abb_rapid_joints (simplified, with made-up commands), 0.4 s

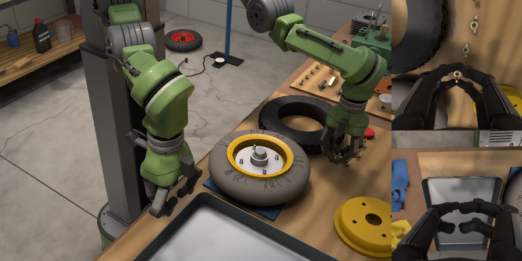R joints 38 -11 78 43 125 142 -3, 426 -466 978, 0 1 -100, 1 100 1, 0, tips 0 0 147, 18 11 108, -18 11 108, -18 -11 108. L joints -22 43 4 46 37 -114 -122, 606 -12 868, -1 0 -100, 100 -1 -1, 0, tips 20 5 146, 18 -5 146, -18 -7 146, -18 7 146. Torso joints 772. Base. Camera 770 -876 1566, -45 65 -61, 82 57 0
T_ROB_R: MoveAbsJ [38.3,-11.2,78.3,42.8,125.0,142.1,-3.2], v10, fine, tool0;
T_ROB_R: g_MoveTo 0.0;
T_ROB_R: Set_thumb [0.0,-0.3,146.9];
T_ROB_R: Set_index [18.4,11.0,108.0];
T_ROB_R: Set_middle [-18.4,11.4,108.0];
T_ROB_R: Set_ring [-18.4,-11.4,108.1];
T_ROB_L: MoveAbsJ [-21.7,42.6,3.8,45.9,37.4,-113.6,-121.5], v10, fine, tool0;
T_ROB_L: g_MoveTo 0.0;
T_ROB_L: Set_thumb [20.0,5.3,145.6];
T_ROB_L: Set_index [18.4,-5.0,145.9];
T_ROB_L: Set_middle [-18.4,-6.7,146.0];
T_ROB_L: Set_ring [-18.4,6.5,146.0];
Set_torso [772.2];
Set_base [0.0,0.0,0.0];

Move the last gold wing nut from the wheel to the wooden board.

T_ROB_R: Set_thumb [0.3,-1.1,147.3];
T_ROB_R: Set_index [18.4,11.2,108.2];
T_ROB_R: Set_middle [-18.4,11.6,108.8];
T_ROB_R: Set_ring [-18.4,-11.6,108.4];
T_ROB_L: MoveAbsJ [-21.9,43.8,1.1,43.5,34.2,-107.4,-124.5], v60, fine, tool0;
T_ROB_L: Set_thumb [18.6,-8.5,138.2];
T_ROB_L: Set_index [18.4,15.2,134.6];
T_ROB_L: Set_middle [-18.4,14.2,134.4];
T_ROB_L: Set_ring [-18.4,-15.6,133.6];
